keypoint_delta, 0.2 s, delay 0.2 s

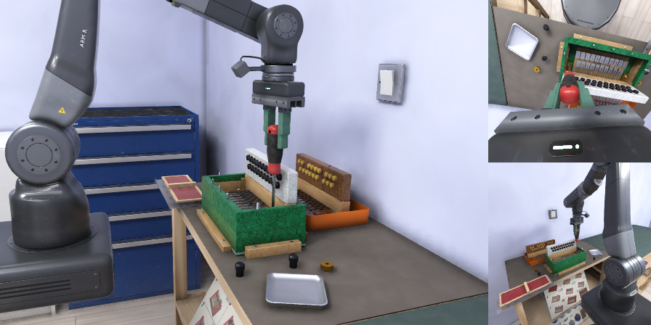R 67 158 862, 0 100 0, -58 0 82, 31. Base. Camera 387, 0 23 97, 100 -1 0

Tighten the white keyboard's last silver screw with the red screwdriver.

R500494501498500509500500490
